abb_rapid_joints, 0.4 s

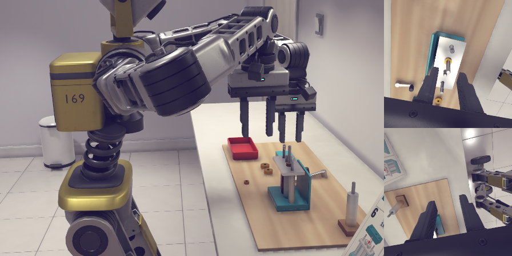R joints 121 70 -98 128 -69 100 -31, 317 -266 293, 0 0 -100, -100 0 0, 37. L joints 101 8 -101 82 102 -82 -18, 449 -23 193, 0 0 -100, -100 1 0, 31. Torso joints 431. Base. Camera 140 -1178 581, 5 96 -29, 100 -6 -3
T_ROB_R: MoveAbsJ [121.3,70.3,-98.5,127.6,-68.9,100.3,-31.5], vmax, fine, tool0;
T_ROB_R: g_MoveTo 36.9;
T_ROB_L: MoveAbsJ [101.0,7.7,-101.3,81.5,102.4,-82.2,-18.4], vmax, fine, tool0;
T_ROB_L: g_MoveTo 30.8;
Set_torso [430.9];
Set_base [0.0,0.0,0.0];

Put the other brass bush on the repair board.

T_ROB_L: MoveAbsJ [96.2,7.3,-103.7,81.5,98.2,-78.4,-17.7], vmax, fine, tool0;
